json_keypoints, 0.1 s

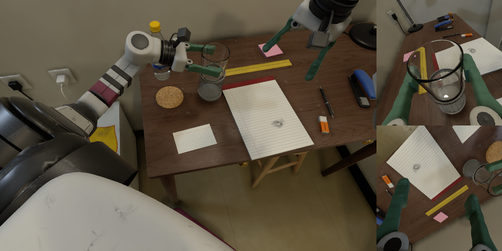R 538 57 267, -2 13 -99, 10 99 13, 100. L 524 243 174, 63 -71 -30, -75 -67 0, 77. Camera 105 39 604, 41 28 -87, 57 -82 0
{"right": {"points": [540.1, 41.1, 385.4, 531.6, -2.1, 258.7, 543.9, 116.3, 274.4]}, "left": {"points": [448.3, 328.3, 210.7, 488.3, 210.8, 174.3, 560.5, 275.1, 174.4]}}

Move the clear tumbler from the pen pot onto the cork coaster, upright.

{"right": {"points": [552.0, 19.3, 375.9, 535.8, -6.5, 245.2, 560.0, 107.2, 274.8]}, "left": {"points": [456.8, 299.2, 227.4, 491.2, 182.7, 192.0, 556.2, 229.4, 192.1]}}
